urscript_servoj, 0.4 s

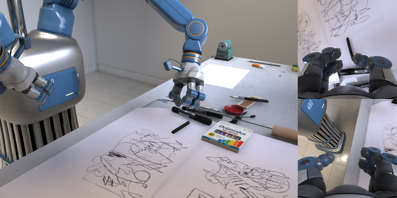R joints 7 40 -25 98 29 66 -53, 420 -251 917, -17 60 -78, 98 18 -7, 50, tips 0 -37 108, 15 35 110, -16 35 110. L joints -2 75 -16 48 36 54 -49, 669 72 836, 15 -54 -83, -88 32 -36, 21, tips 0 23 108, 15 -21 109, -16 -21 109. Torso joints 176. Camera 1008 -589 1169, -53 75 -40, 82 58 0
servoj([0.1226, 0.6970, -0.4447, 1.7115, 0.5031, 1.1581, -0.9317]) # right
rq_move(144) # right
set_thumb([0.000, -0.037, 0.108]) # right
set_index([0.015, 0.035, 0.110]) # right
set_middle([-0.016, 0.035, 0.110]) # right
servoj([-0.0345, 1.3171, -0.2767, 0.8410, 0.6288, 0.9386, -0.8493]) # left
rq_move(208) # left
set_thumb([0.000, 0.023, 0.108]) # left
set_index([0.015, -0.021, 0.109]) # left
set_middle([-0.016, -0.021, 0.109]) # left
set_torso([0.176])

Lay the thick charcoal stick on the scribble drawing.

servoj([0.1221, 0.6963, -0.4448, 1.7126, 0.5029, 1.1575, -0.9317]) # right
servoj([-0.0363, 1.4106, -0.2779, 0.7361, 0.6198, 0.9467, -0.8176]) # left
rq_move(207) # left
set_index([0.015, -0.022, 0.109]) # left
